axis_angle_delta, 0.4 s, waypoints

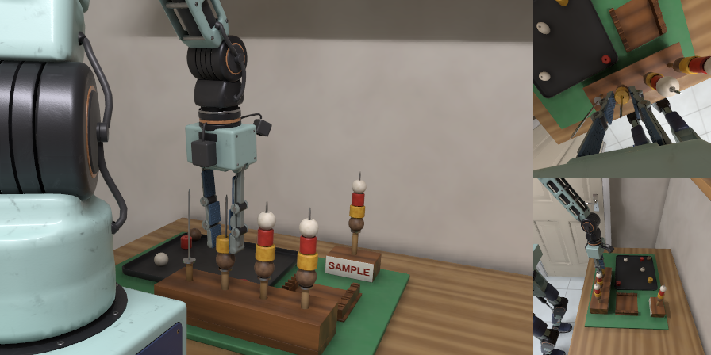R 455 48 978, 8 -2 -100, -19 -98 0, 33. Base. Camera -258 -327 1256, 90 39 -22, 40 -92 3

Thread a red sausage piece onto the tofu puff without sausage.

position: 0.0 0.0 0.6; rotation: -0.22 -0.93 -0.31 0.1; gripper: 4.3
base: 0.0 0.0 0.0
